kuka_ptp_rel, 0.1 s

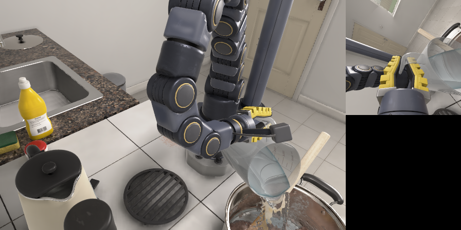R joints 25 11 0 29 29 36 79, 188 46 311, -60 78 -18, 45 14 -88, 5. Camera 582 -138 608, -80 1 -60, -3 100 5

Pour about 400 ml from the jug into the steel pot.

PTP_REL {A1 -0.47, A2 0.06, A3 0.68, A4 -0.16, A5 -0.75, A6 0.01, A7 1.05}
GRIP(0.0)
